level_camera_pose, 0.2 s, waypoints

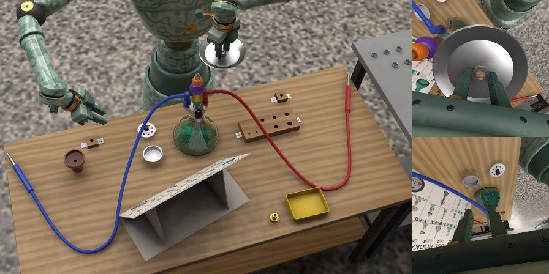R -297 1465 1030, 59 79 13, -21 -1 98, 27. L 96 1332 1210, 1 100 0, 63 -1 78, 31. Base. Camera 1719, 3 84 55, 100 -3 0
R426866507559579513479499598027 L524833552501600500563499578031 B500500500

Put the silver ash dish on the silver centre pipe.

L520830549501600500563499578021
